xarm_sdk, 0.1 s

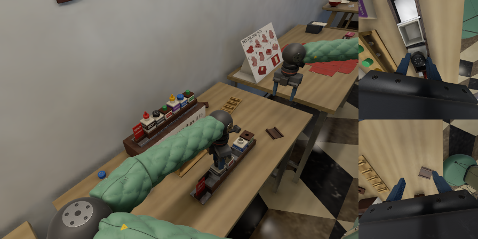R 644 -360 182, 0 0 -100, -98 -18 0, 70. L 606 106 103, 0 0 -100, -94 34 0, 40. Camera 216 522 807, 64 -42 -64, -60 -79 -9
right.set_servo_cartesian([644.0, -360.2, 181.9, -180.0, 0.1, -79.8])
right.set_gripper_position(543)
left.set_servo_cartesian([606.4, 105.9, 103.2, 179.8, 0.0, -109.7])
left.set_gripper_position(310)

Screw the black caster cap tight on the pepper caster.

right.set_servo_cartesian([643.9, -360.3, 182.5, -180.0, 0.1, -79.7])
left.set_servo_cartesian([606.5, 105.7, 104.2, 179.7, 0.1, -81.7])
